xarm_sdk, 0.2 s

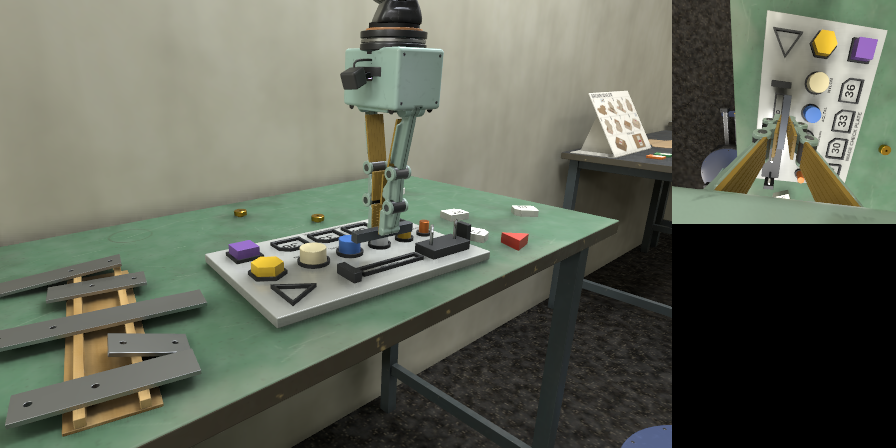R 708 -420 944, 1 -2 -100, -6 -100 2, 13. Base. Camera 1178 78 1153, -58 -76 -31, -80 61 0
arm.set_servo_cartesian([708.1, -420.1, 944.1, 178.9, -0.8, -3.6])
arm.set_gripper_position(65)
base.move(0.0, 0.0, 0.0)

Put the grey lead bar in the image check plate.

arm.set_servo_cartesian([705.1, -408.0, 926.5, 180.0, 0.0, -3.6])
arm.set_gripper_position(0)
base.move(0.0, 0.1, 0.0)
